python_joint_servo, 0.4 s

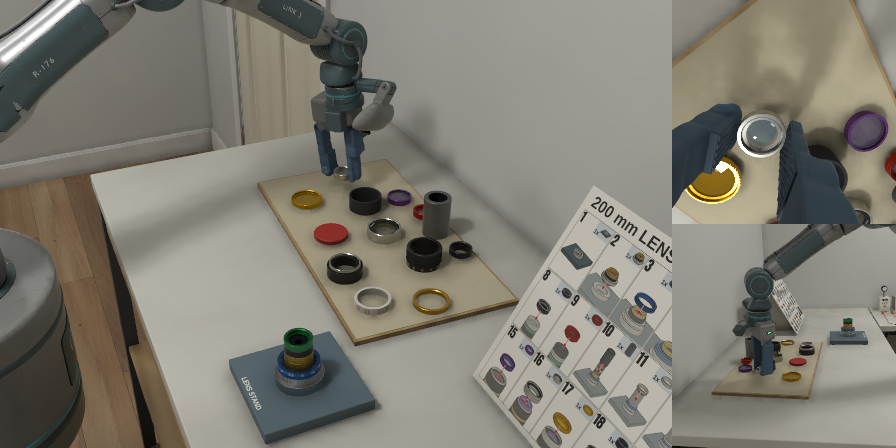R joints -15 54 70 -8 53 163, 713 151 50, 7 -9 -99, 59 -80 11, 36. Torso joints 163. Base. Camera 172 -1038 757, 33 78 -53, 92 -40 0
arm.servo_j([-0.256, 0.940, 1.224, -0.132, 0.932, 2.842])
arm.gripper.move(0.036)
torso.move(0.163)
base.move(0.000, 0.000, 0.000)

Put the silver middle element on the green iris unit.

arm.servo_j([-0.172, 0.749, 1.424, -0.121, 0.925, 2.752])
arm.gripper.move(0.024)
